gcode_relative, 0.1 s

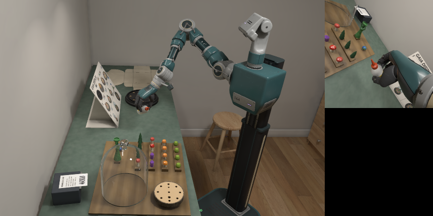R 415 -392 181, 5 -9 -99, 99 -14 6, 34, tips 15 21 124, 21 70 126, 4 70 125, -13 62 121, -28 65 109. Base. Camera 1236 729 965, -57 -67 -49, -78 62 6

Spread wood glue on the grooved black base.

G91 G1 X9.4 Y18.0 Z1.7 A2.9 B-1.0 C-1.2 S19.0
